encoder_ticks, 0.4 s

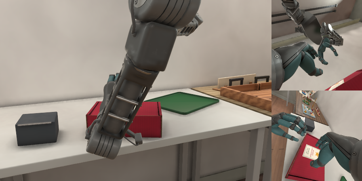R joints -46 7 -74 111 -78 -82 81, 22 75 982, 0 0 -100, 99 -15 0, 60, tips 15 10 124, 21 84 125, 4 85 125, -13 85 121. L joints -27 44 -39 79 -25 97 22, 65 163 967, 1 -99 -16, 5 16 -99, 50, tips 15 -14 124, 21 -79 126, 4 -79 125, -13 -80 122. Torso joints 568. Base. Camera -40 908 1145, 8 -97 -22, -100 -8 -1
1529,2133,1207,3307,1162,1117,2971,60,15,10,124,21,84,125,4,85,125,-13,85,121,1739,2546,1603,2946,1761,3157,2297,50,15,-14,124,21,-79,126,4,-79,125,-13,-80,122,568,0,0,2048

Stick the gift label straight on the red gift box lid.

1509,2142,1185,3328,1137,1099,2968,60,15,9,125,21,85,125,4,85,125,-13,85,121,1739,2546,1603,2946,1761,3157,2297,50,15,-14,124,21,-78,126,4,-78,125,-13,-80,122,568,0,0,2048
